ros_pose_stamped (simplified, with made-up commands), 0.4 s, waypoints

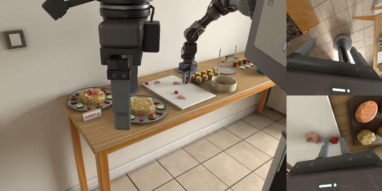R 262 -649 31, 0 0 -100, -86 -51 0, 32. L 514 369 441, 0 0 -100, 0 -100 0, 110. Camera 477 669 604, 4 -89 -46, -100 -5 1
right_pose: {position: {x: 0.2618, y: -0.6493, z: 0.0308}, orientation: {x: 0.870, y: -0.493, z: -0.001, w: 0.001}}
right_gripper: {position: 0.0317}
left_pose: {position: {x: 0.5145, y: 0.3690, z: 0.4410}, orientation: {x: 1.000, y: 0.000, z: 0.000, w: 0.000}}
left_gripper: {position: 0.1100}

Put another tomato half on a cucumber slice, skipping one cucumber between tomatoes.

right_pose: {position: {x: 0.2605, y: -0.6499, z: 0.0250}, orientation: {x: 0.871, y: -0.491, z: -0.001, w: 0.001}}
right_gripper: {position: 0.0277}
left_pose: {position: {x: 0.5142, y: 0.3699, z: 0.4411}, orientation: {x: 1.000, y: 0.000, z: 0.000, w: 0.000}}
